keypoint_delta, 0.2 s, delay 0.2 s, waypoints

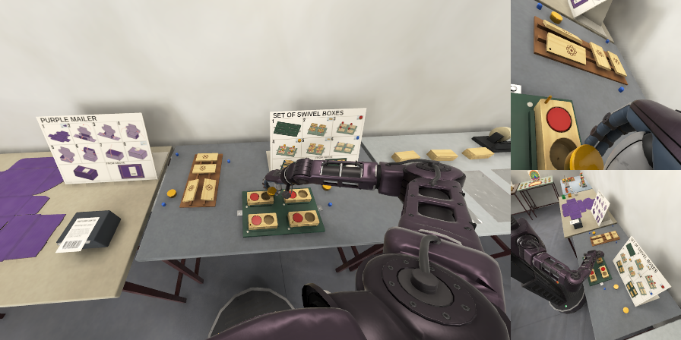R 64 561 383, -1 100 0, -76 -1 65, 31, tips 13 15 105, 20 59 105, 6 59 105, -9 36 47, -18 35 43. Base. Camera 645, 0 76 66, 100 0 0

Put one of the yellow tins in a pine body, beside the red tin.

R479516501490500511512500491t500510498i499495499m499495498r500499500l500500500 B500500500
